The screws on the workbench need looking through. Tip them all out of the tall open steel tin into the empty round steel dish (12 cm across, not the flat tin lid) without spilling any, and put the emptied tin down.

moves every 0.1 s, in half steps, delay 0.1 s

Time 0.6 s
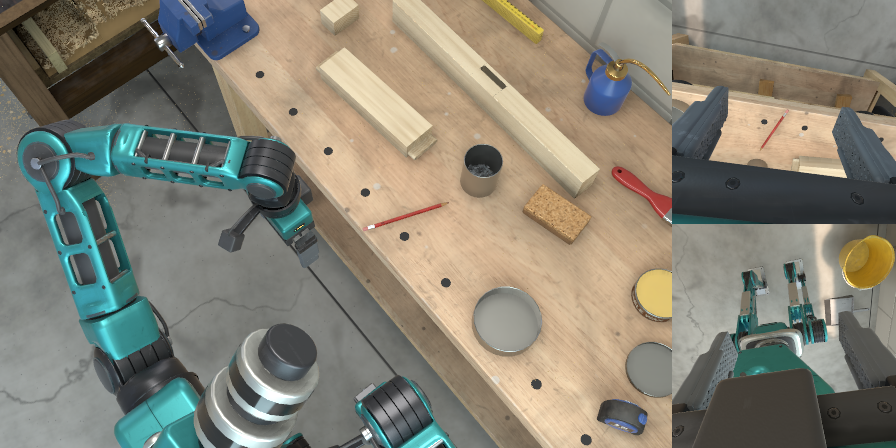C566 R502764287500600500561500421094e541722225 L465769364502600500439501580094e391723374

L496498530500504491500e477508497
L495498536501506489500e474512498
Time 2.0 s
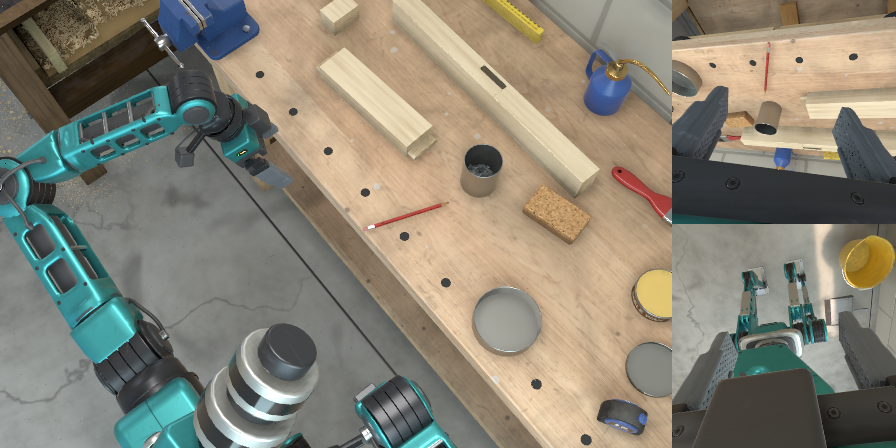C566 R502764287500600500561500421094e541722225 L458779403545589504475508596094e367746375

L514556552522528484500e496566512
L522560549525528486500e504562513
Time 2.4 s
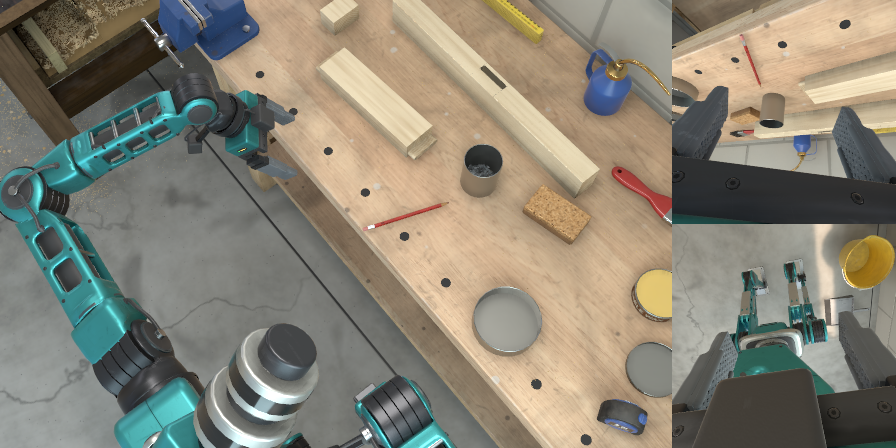C566 R502764287500600500561500421094e541722225 L463794416557581509498490599094e367765378

Re499498502 L538564548537522498500e523550516
L543562548540520500500e529540517
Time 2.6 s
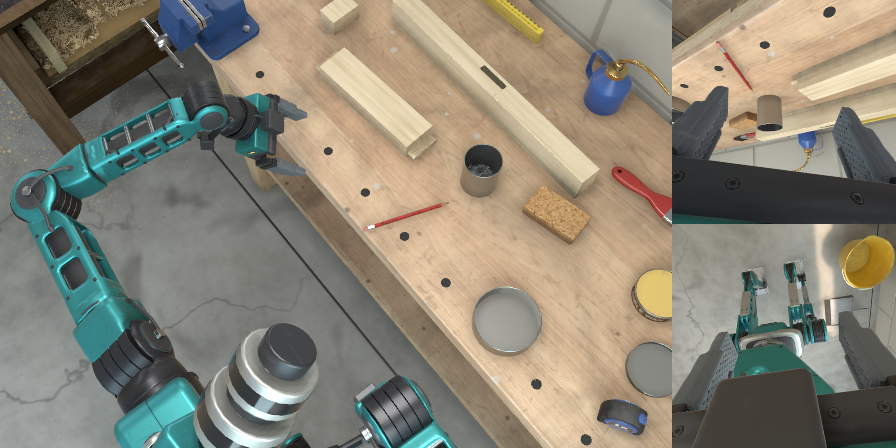C566 R502764287500600500561500421094e541722225 L467802421559579515507477597094e370771380

L549554545542520501500e532536516
L553552538545522505500e538532517
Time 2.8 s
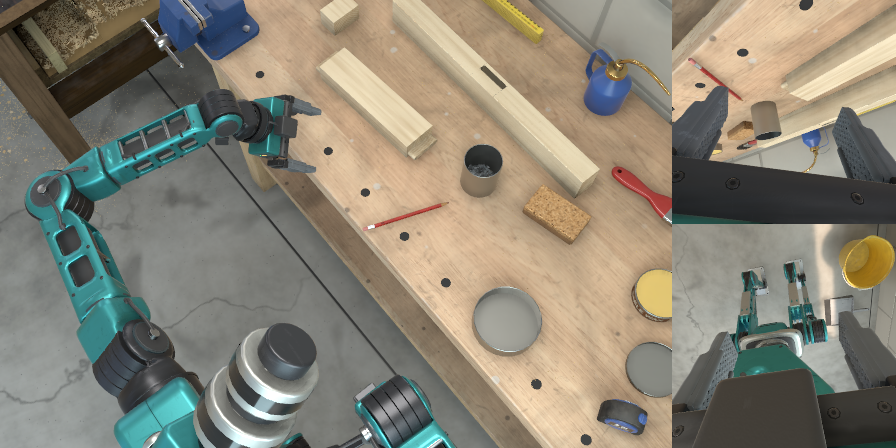C566 R502764287500600500561500421094e541722225 L472808426560577523515462591094e374775382

L557544533548524506500e540522518
L563538525549528509500e546518519
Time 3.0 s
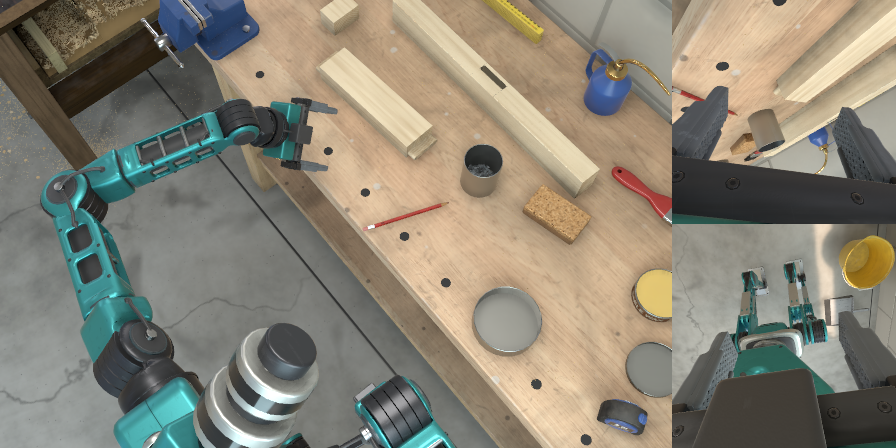C566 R502764287500600500561500421094e541722225 L479813430561574530524447581094e378778384

L569528519551530510500e546510519
L573520510554534509500e547506517
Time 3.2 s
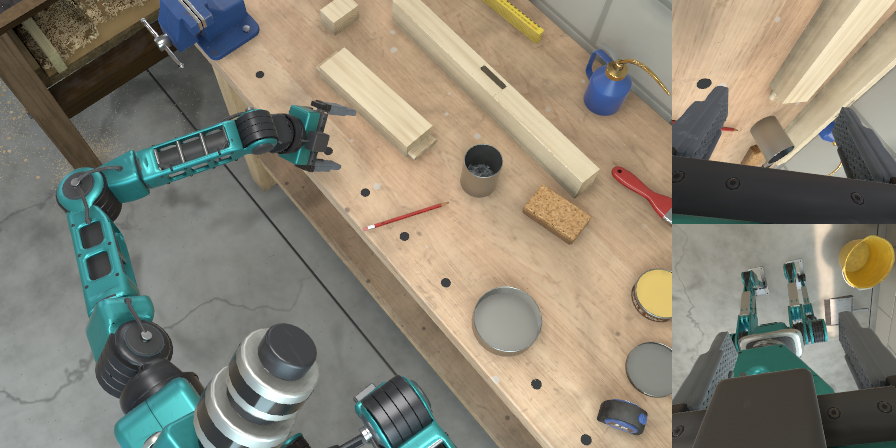C566 R502764287500600500561500421094e541722225 L487817432562570536536434566094e384779386

L574510504555536510500e548504515
L576506496555538512500e553498515
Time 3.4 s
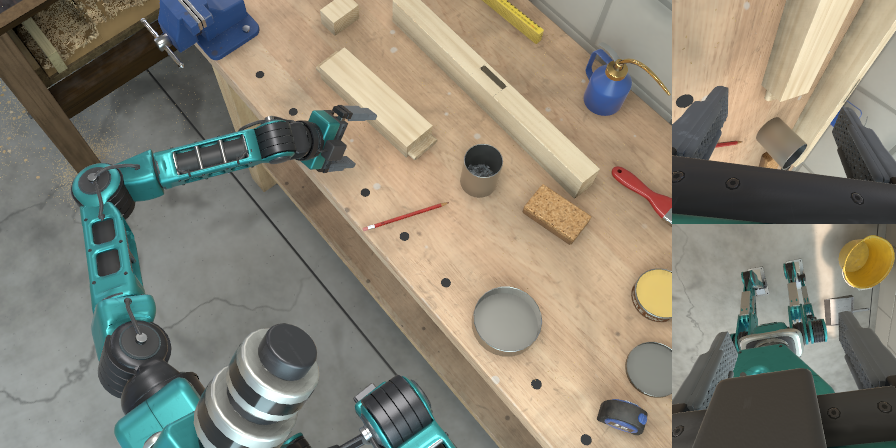C566 R502764287500600500561500421094e541722225 L493818432564565540544426550094e386780387

L575500489556540513500e549490514
L573494483556540513500e546484512
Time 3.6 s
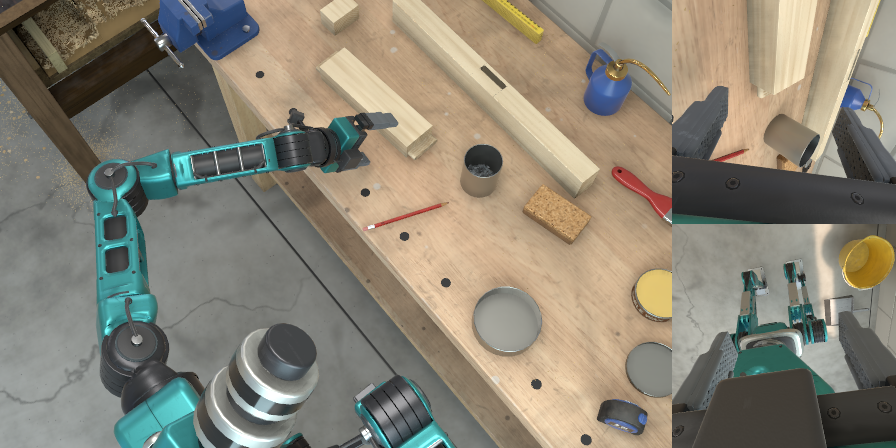C566 R502764287500600500561500421094e541722225 L501818432567560544554420526094e392779389

L569490479556540513500e548482511
L564488476555540515500e543480508
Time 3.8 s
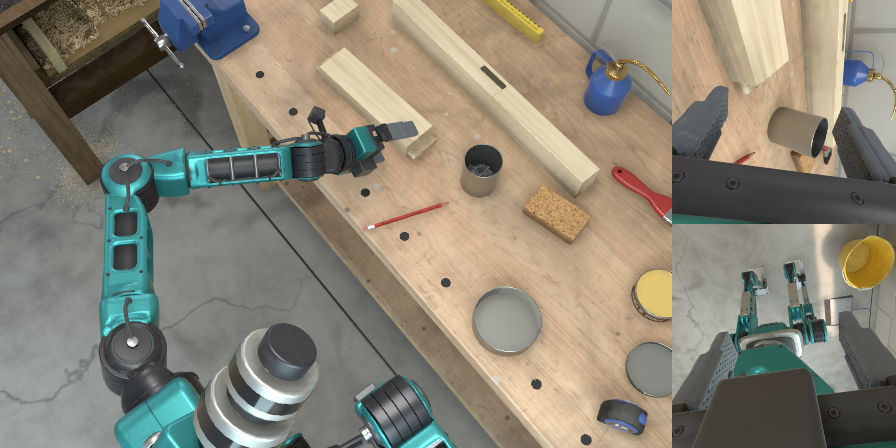C566 R502764287500600500561500421094e541722225 L511817429572552545561421493094e400777391

L560488474554540514500e539476506
L554488473552540513500e536478505
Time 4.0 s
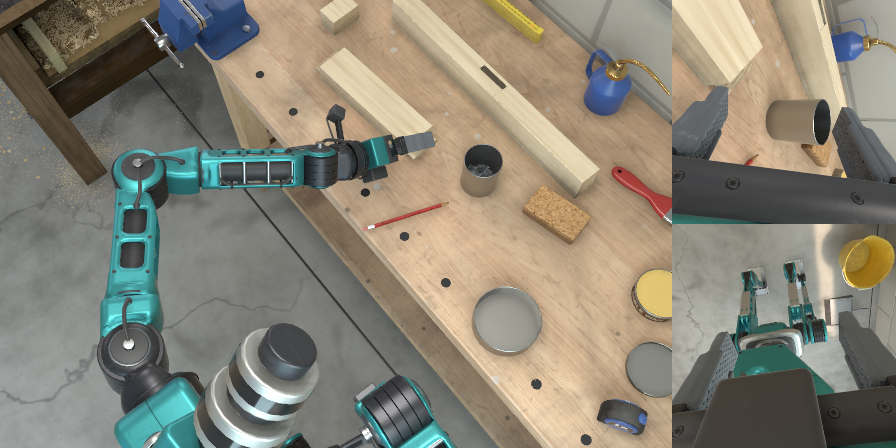C566 R502764287500600500561500421094e541722225 L517816427576548544562426474094e403776391

L548490472551538515500e532476503
L540490473548536515500e530470502
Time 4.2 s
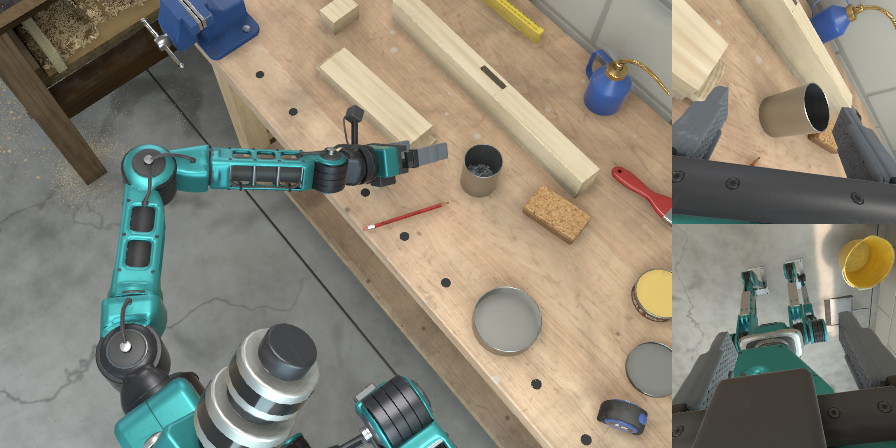C566 R502764287500600500561500421094e541722225 L522815424580544541560437451094e407773392

L535490475545534514500e530470502
L529494479542530514500e526470497
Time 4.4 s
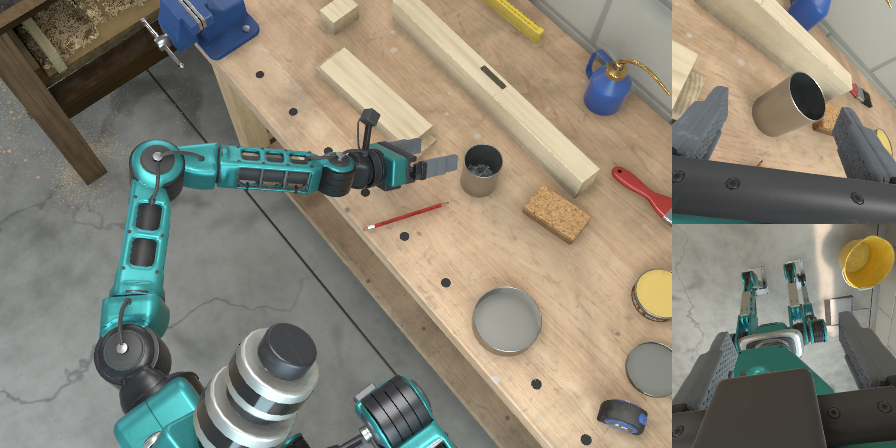C566 R502764287500600500561500421094e541722225 L528814420583541537554455429094e412768392

L522496482538528514500e523472498
L517496484534526513500e519476498
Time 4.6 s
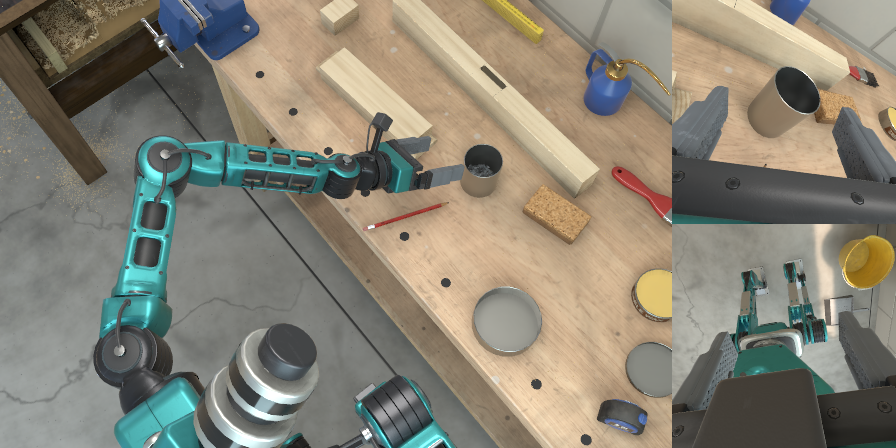C566 R502764287500600500561500421094e541722225 L530813418585540534547470417094e415765392

L513496487530522511500e517476497
L510498489527518509500
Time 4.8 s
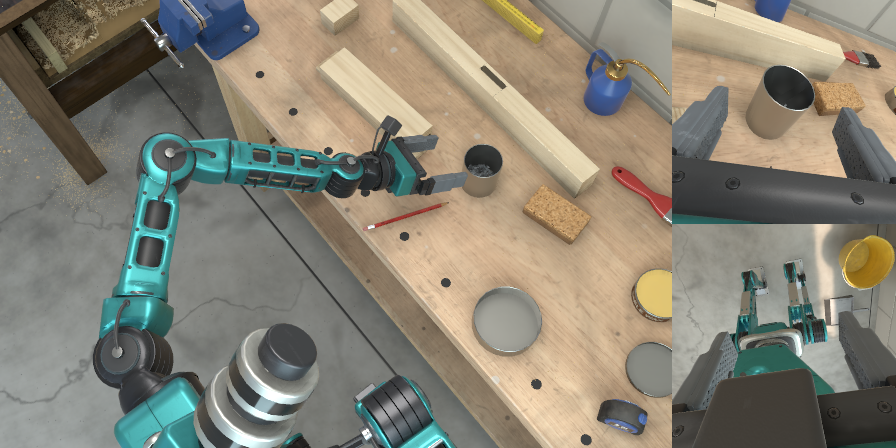C566 R502764287500600500561500421094e541722225 L532813417586540531541482410094e417763392

L508500493522516509500
L504500496519512507500
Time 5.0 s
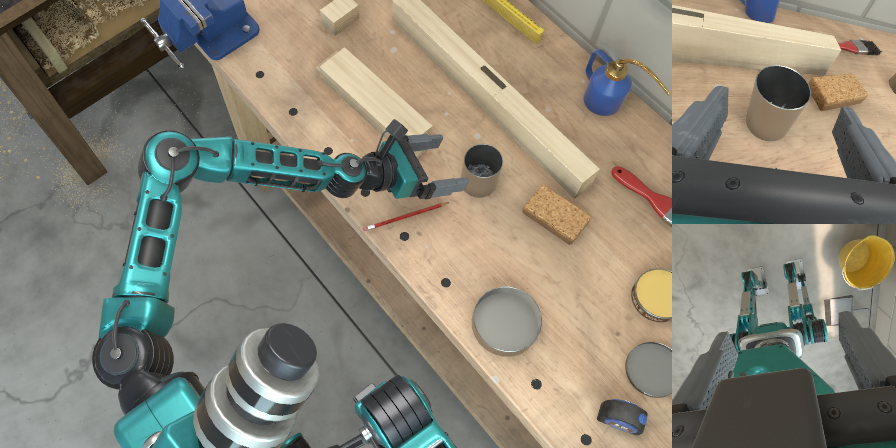C566 R502764287500600500561500421094e541722225 L533813416587540530535492407094e418761391

L504498497515510505500
L502500496509506505500
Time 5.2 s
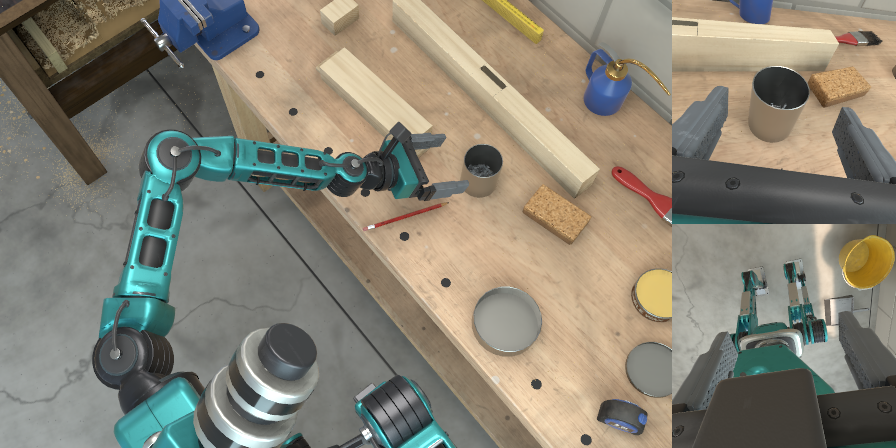C566 R502764287500600500561500421094e541722225 L533813415587540529532498405094e418760391

hold
hold
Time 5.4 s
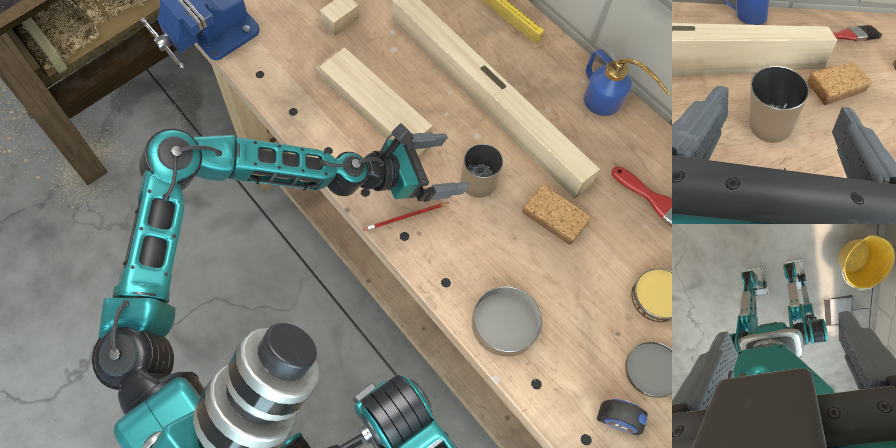C566 R502764287500600500561500421094e541722225 L533813415587541528531500405094e419760391

L500500500500500500500
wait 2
L505510503
L514522507
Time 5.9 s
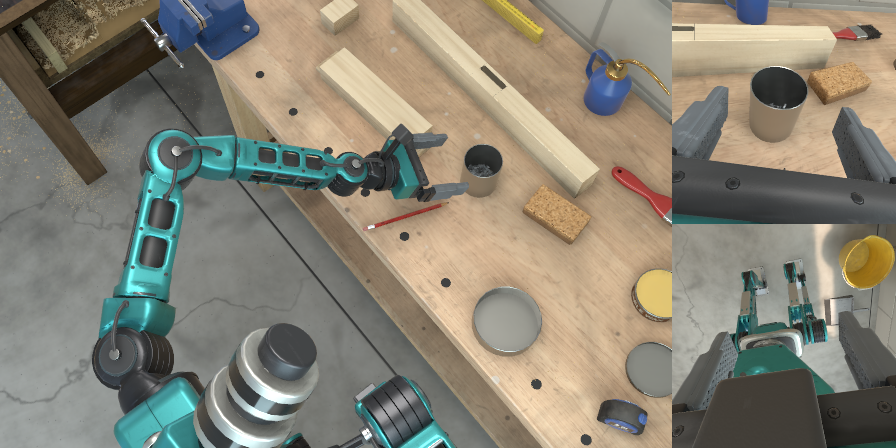C566 R502764287500600500561500421094e541722225 L533813415587541528531500405094e419760391

L528536512
L539548515
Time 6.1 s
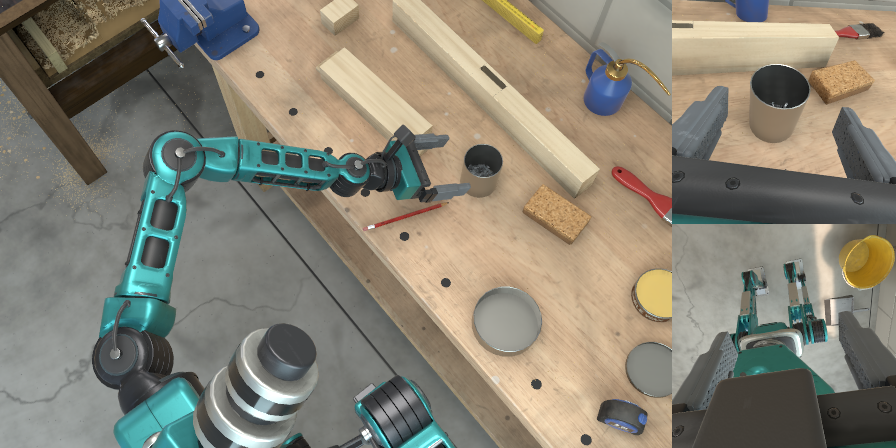C566 R502764287500600500561500421094e541722225 L535816416587541528531500405094e423764391

L547554517
L549552518
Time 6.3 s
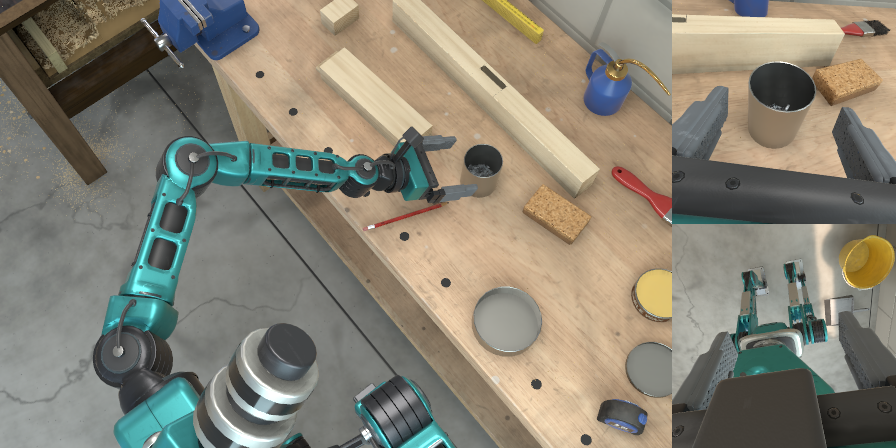C566 R502764287500600500561500421094e541722225 L539820417587541528531500405094e425767390

L544544515500500500500
L537534512
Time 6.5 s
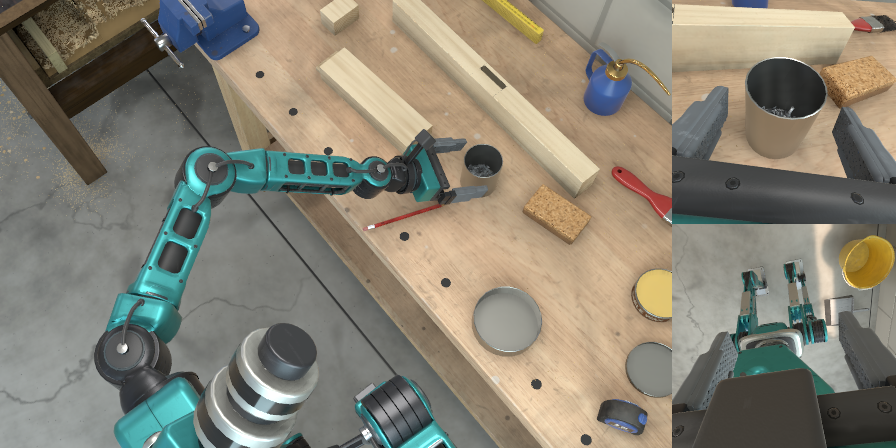C566 R502764287500600500561500421094e541722225 L546827420587541528531500405094e434775388

L529524510
L523518507500500500460
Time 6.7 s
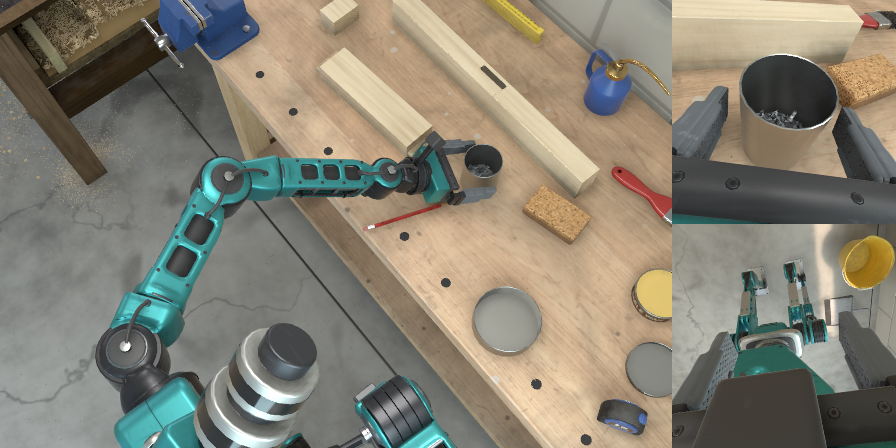C566 R502764287500600500561500421094e541722225 L549830421587541528531500405094e436777387

L517512506500500500460
L510508503500500500460
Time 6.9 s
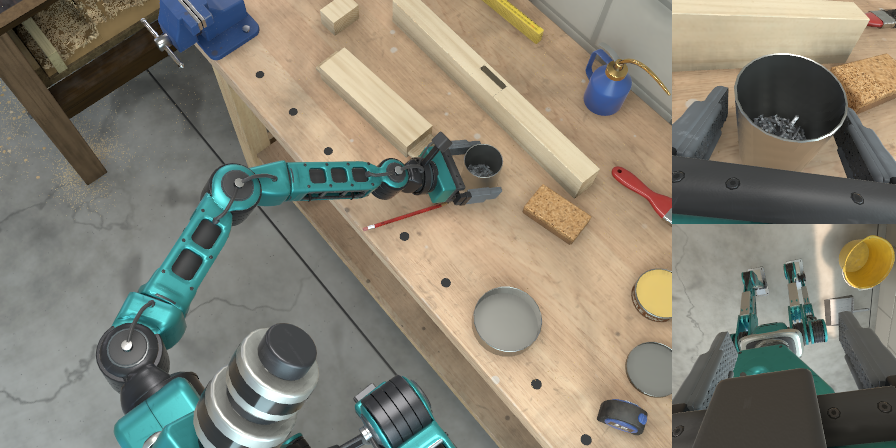C566 R502764287500600500561500421094e541722225 L552832422587541528530500405092e441780384

L504502502500500500460
L502500501500500500460
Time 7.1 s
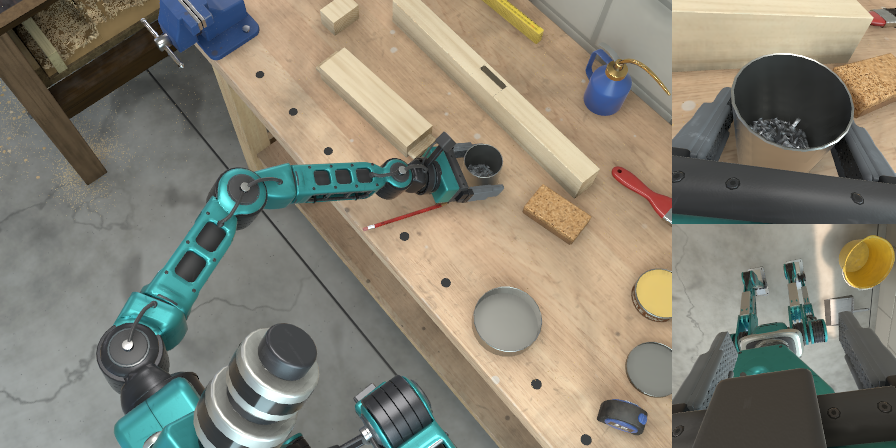C566 R502764287500600500561500421094e541722225 L553833422587541528530500405076e441781384

L502498501500500500490
L500498500500500500490
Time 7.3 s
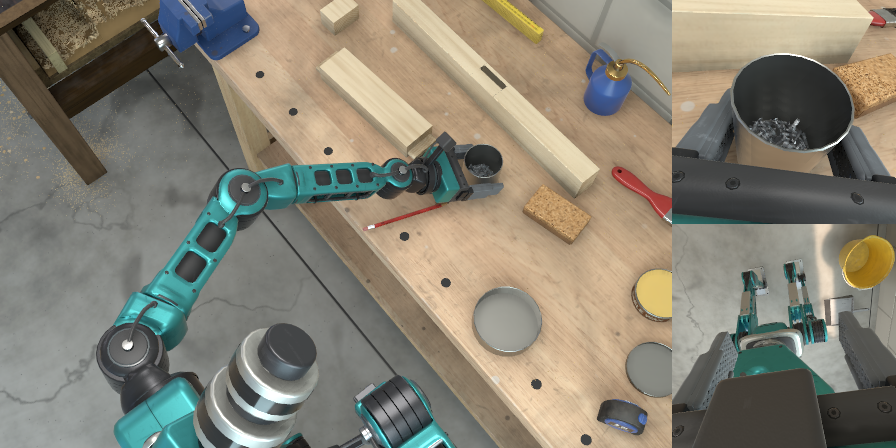C566 R502764287500600500561500421094e541722225 L553833422587541528530500405075e442781384

L500498500500500500490
hold
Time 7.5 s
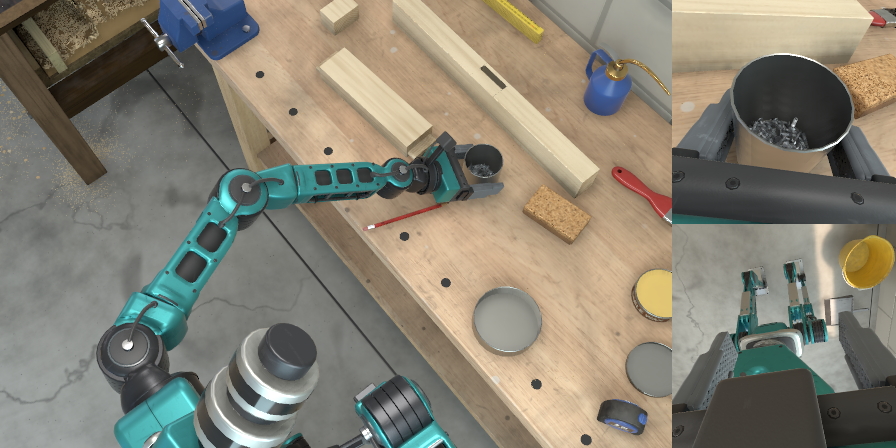C566 R502764287500600500561500421094e541722225 L553833422587541528530500405075e442780384

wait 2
L500494500
L500486500
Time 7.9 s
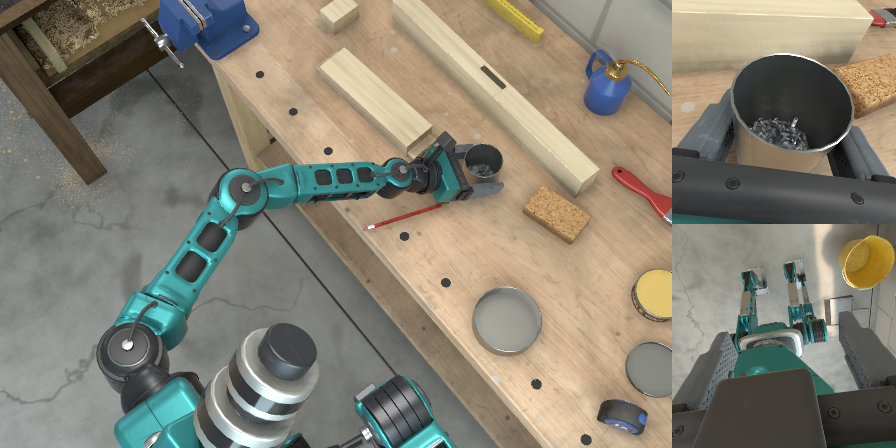C566 R502764287500600500561500421094e541722225 L553833422587541528530500405075e442780384

L501470498
L501456494503502499500
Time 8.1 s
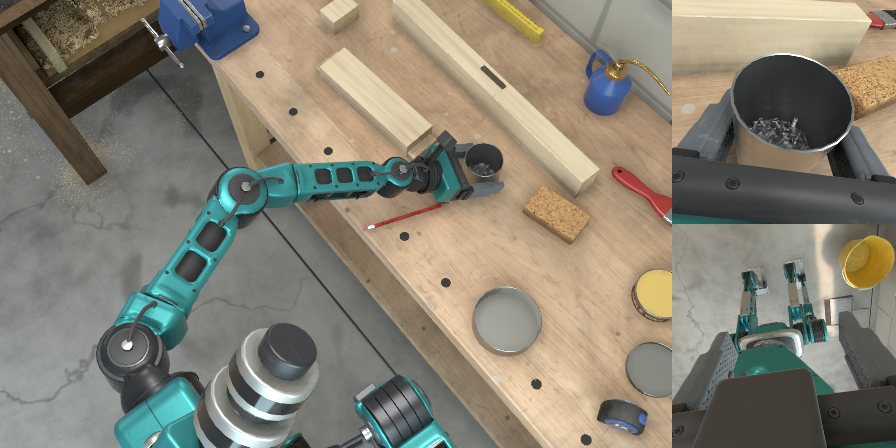C566 R502764287500600500561500421094e541722225 L553831422587541528530500405075e441777385

L500450487510510503500
L502454479518518505500
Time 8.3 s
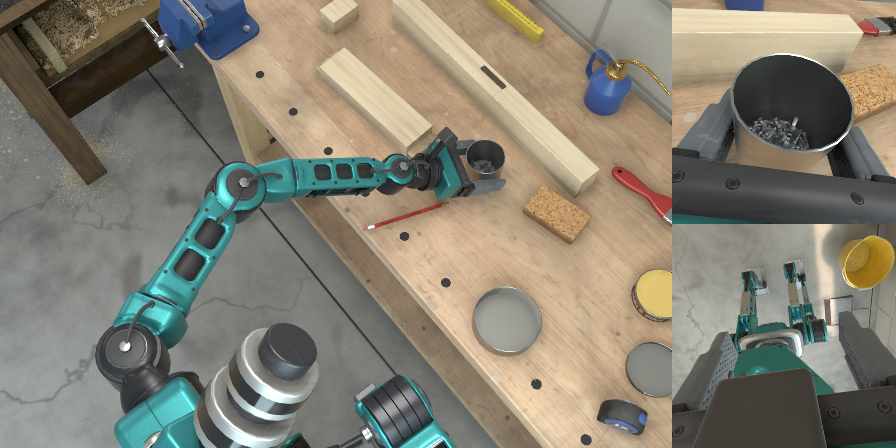C566 R502764287500600500561500421094e541722225 L553827422587541527530500405075e441775385

L508462471522524505500
L509472464524526505500
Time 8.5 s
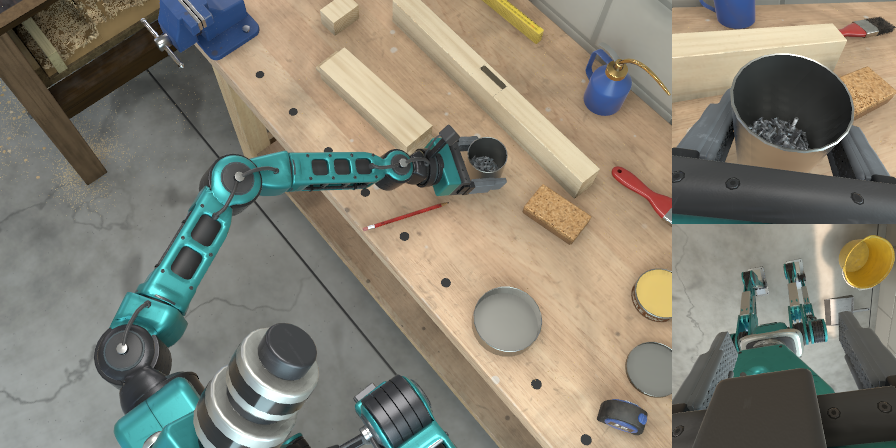C566 R502764287500600500561500421094e541722225 L553822420588540524524507403075e440770386

L510474458524524505500
L512478450524524505500
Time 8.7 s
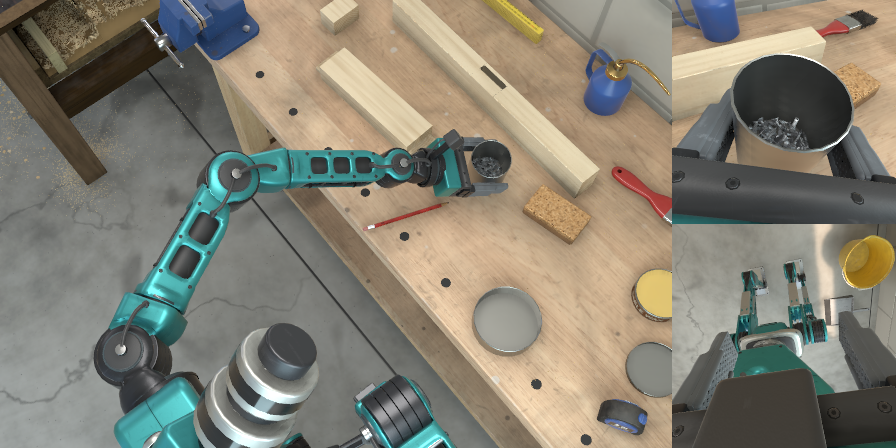C566 R502764287500600500561500421094e541722225 L554819416589540519514517402075e440768386

L514482442523526503500
L516486437523526503500
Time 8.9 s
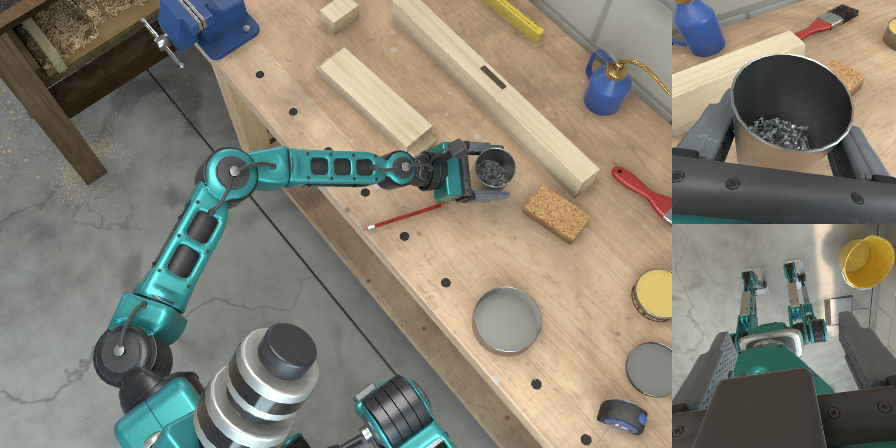C566 R502764287500600500561500421094e541722225 L555816410590541515504526404075e440765386

L515490434523524503500
L519492427524526501500
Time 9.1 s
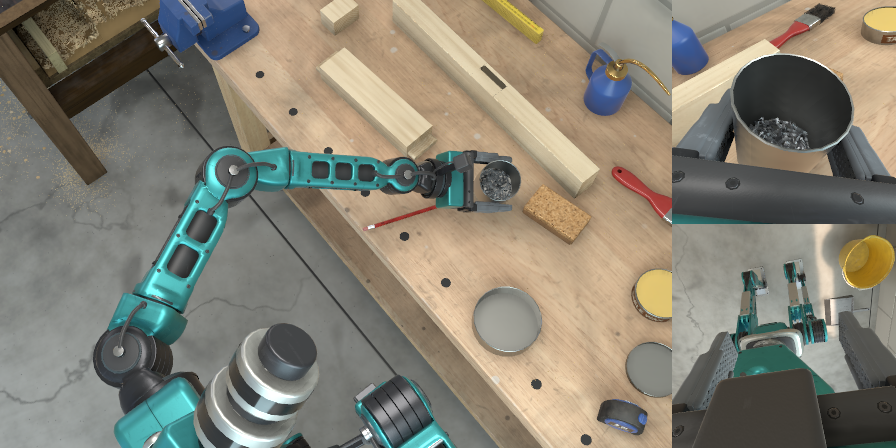C566 R502764287500600500561500421094e541722225 L558814402591541508492537407075e441763385

L518498424522526500500
L518502424522524500500
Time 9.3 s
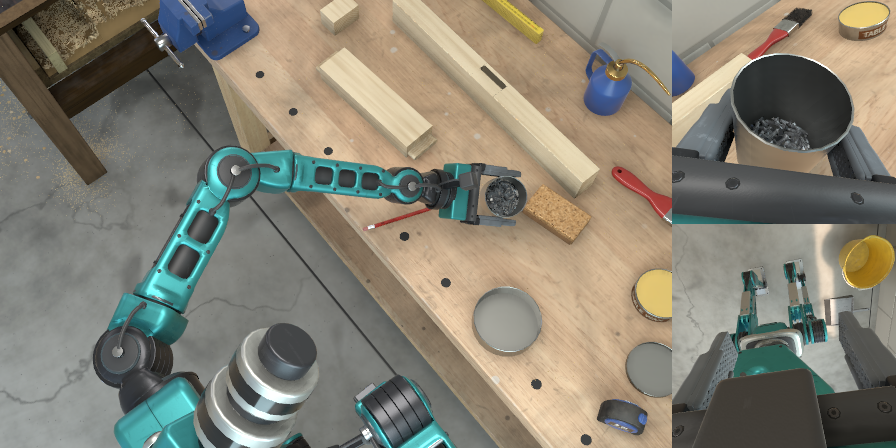C566 R502764287500600500561500421094e541722225 L560814393592540503483545412075e442763385

L518506424522524500500
L517510426523524498500
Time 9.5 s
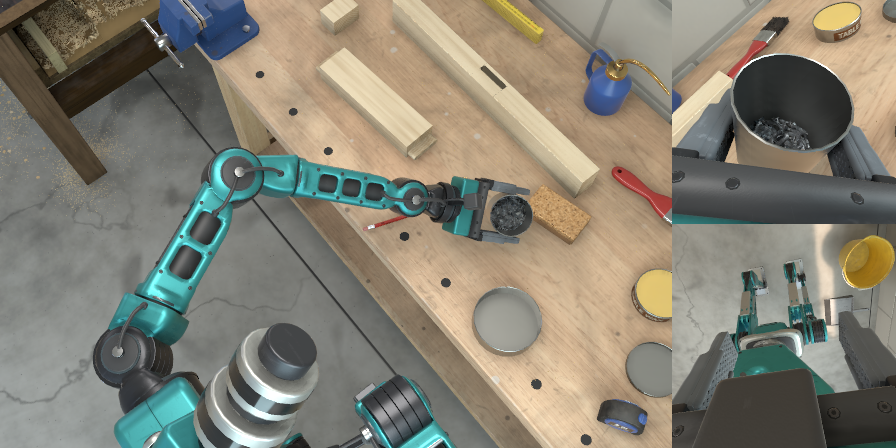C566 R502764287500600500561500421094e541722225 L561814387592540499477550417075e443763384

L514516433521522499500
L512518445518518500500
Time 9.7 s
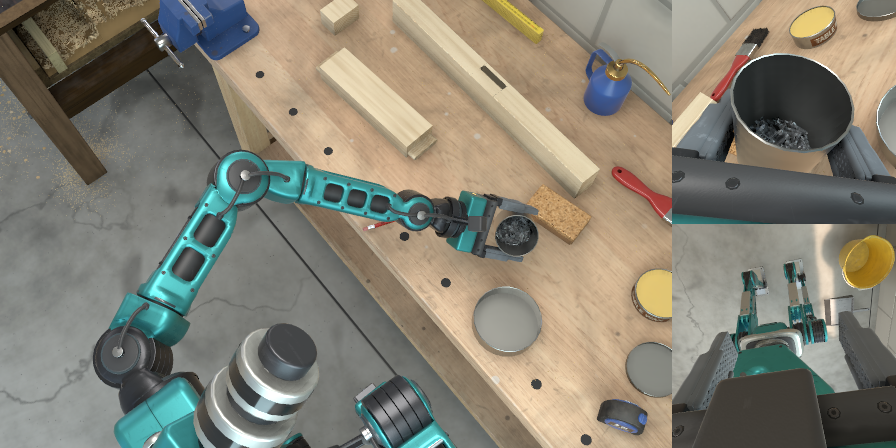C566 R502764287500600500561500421094e541722225 L563815379591540494470558424075e446763383

L509516460512512499500
L505512473505506498500
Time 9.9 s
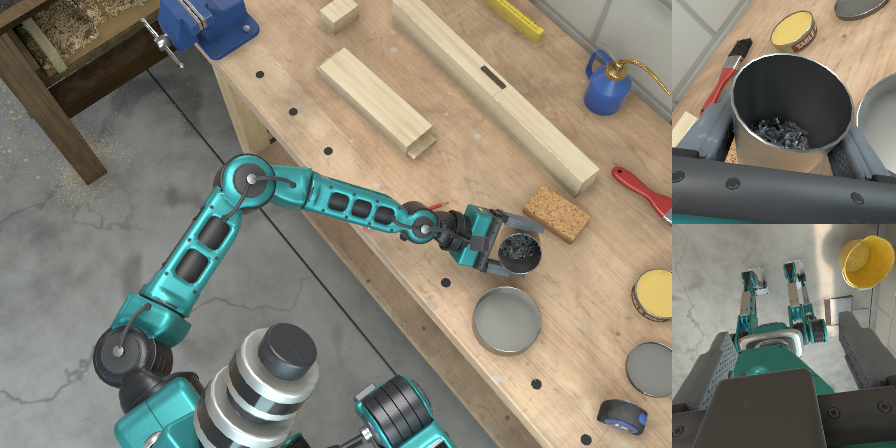C566 R502764287500600500561500421094e541722225 L565818371591541490464564432075e449765382

L502506487
L500502496500502500500
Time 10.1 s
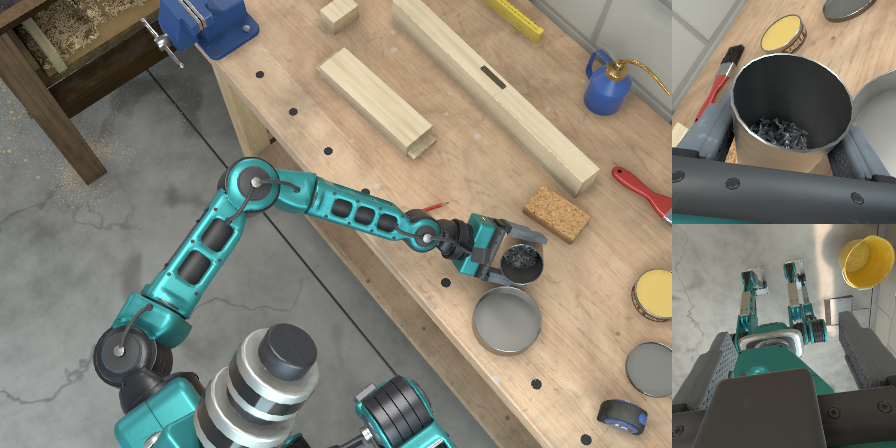C566 R502764287500600500561500421094e541722225 L565819369591540489463565433075e449765381

L500500500
hold
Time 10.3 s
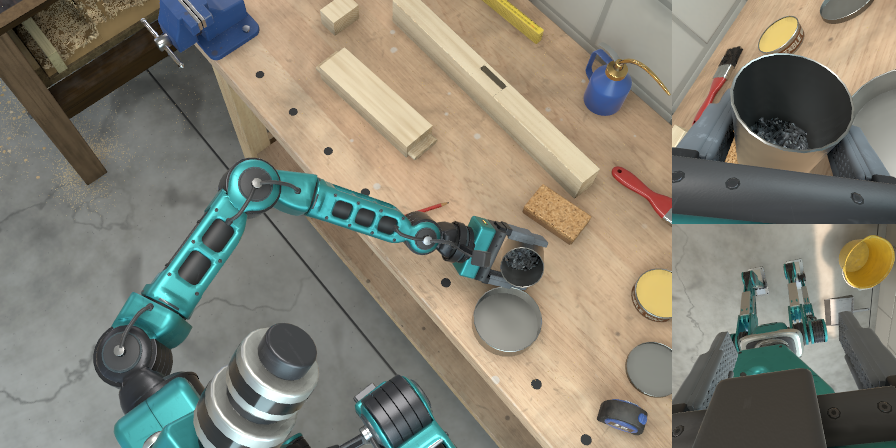C566 R502764287500600500561500421094e541722225 L565819369591541488463565433075e449766382

hold
hold
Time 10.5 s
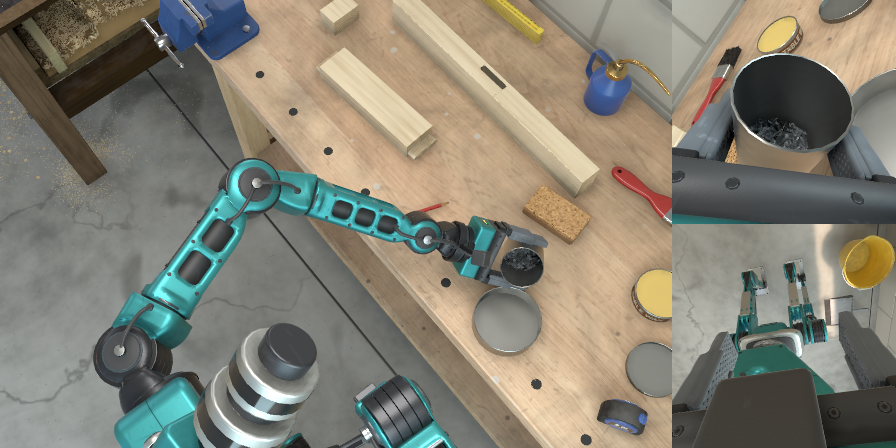C566 R502764287500600500561500421094e541722225 L565819369591540488463565433075e449766382

hold
L503500499508502497500
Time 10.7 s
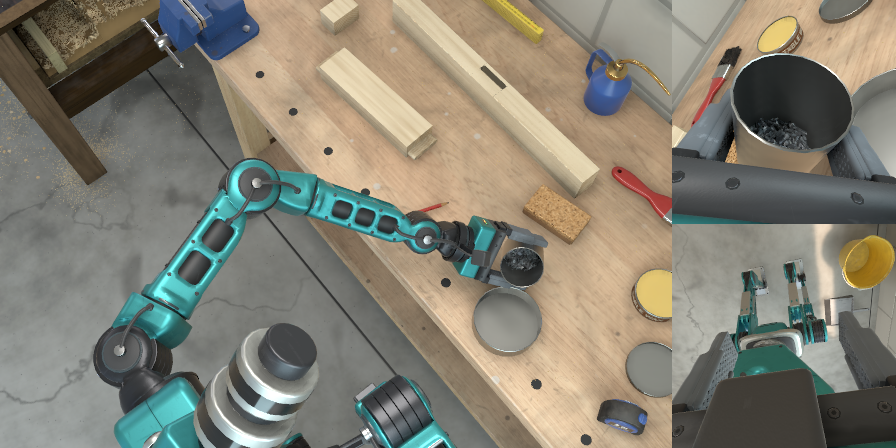C566 R502764287500600500561500421094e541722225 L565819369591540488463565433075e449766382

L505500498516506495500
L509504496528512489500
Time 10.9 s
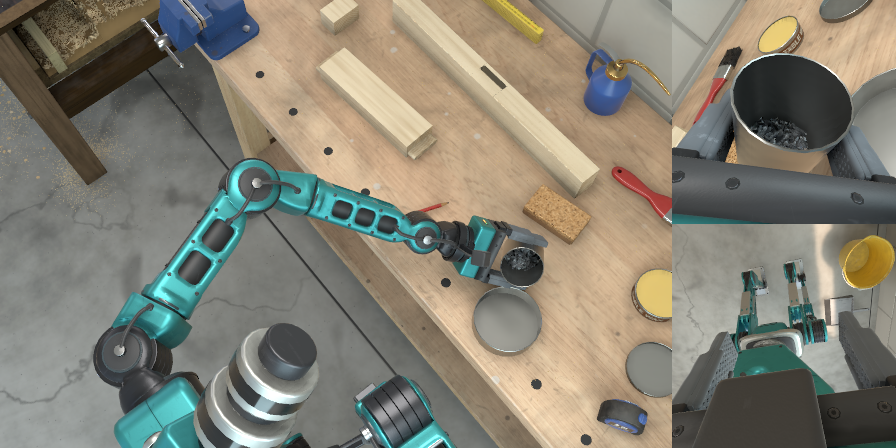C566 R502764287500600500561500421094e541722225 L566819369591540489463566435075e449766381

L511506492539516486500
L510504489545516482500
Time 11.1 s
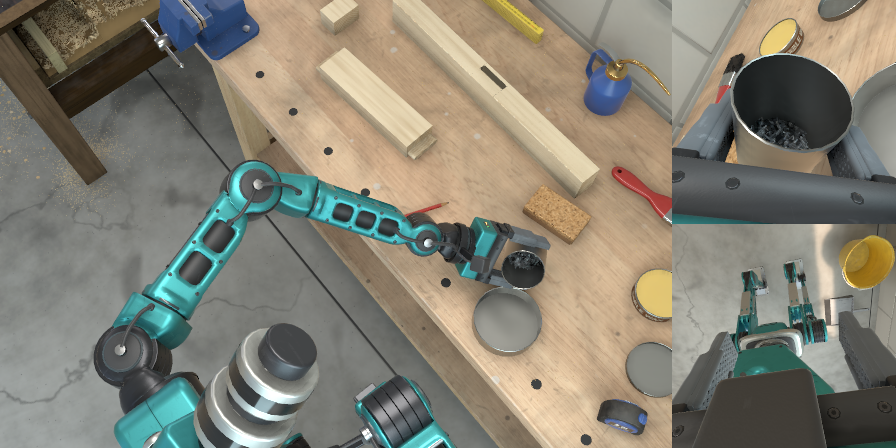C566 R502764287500600500561500421094e541722225 L567820368592537489463576447075e449770381

L508498484547516483500
L504496484547516483500
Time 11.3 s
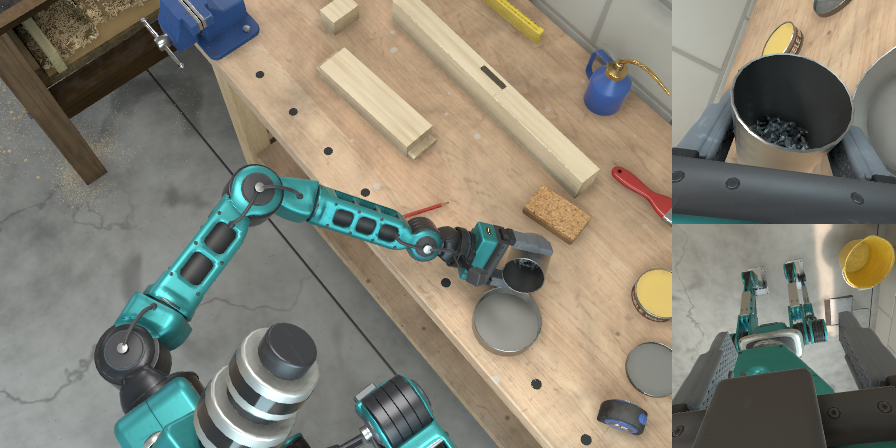C566 R502764287500600500561500421094e541722225 L568820367594533489466587464075e449773381

L502492483547516481500
L499492484549514482500
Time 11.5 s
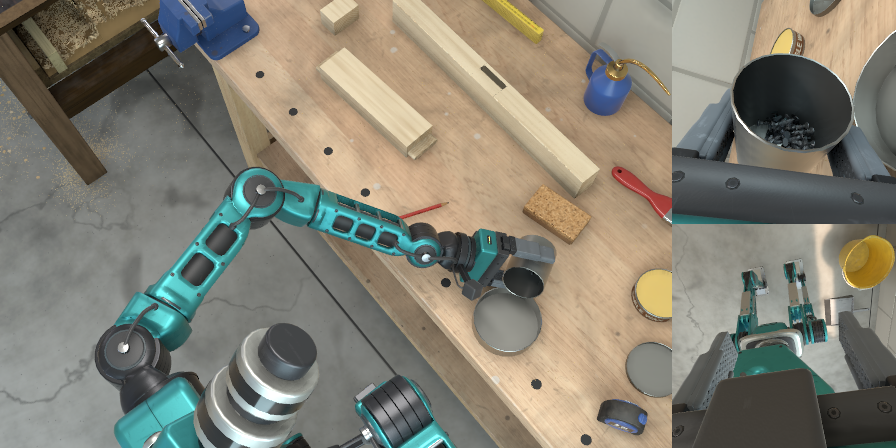C566 R502764287500600500561500421094e541722225 L568820365595530489468592478075e449774381

L499492484548514484500
L499492484546512485500e505502498
